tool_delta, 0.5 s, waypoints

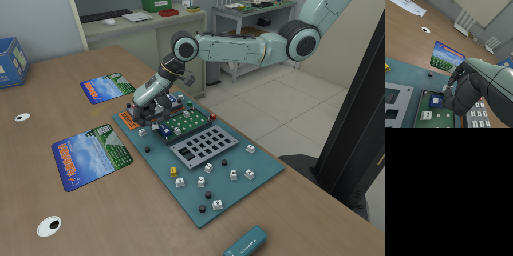R -135 461 606, 4 100 1, -97 4 -24, 5, tips 23 39 129, 24 71 131, 8 54 77, -14 50 68. Base. Camera 522, -2 62 78, 100 2 0

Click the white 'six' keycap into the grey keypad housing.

R475463502498502570495t501505498i500496497m500500500r500500500 B500500500
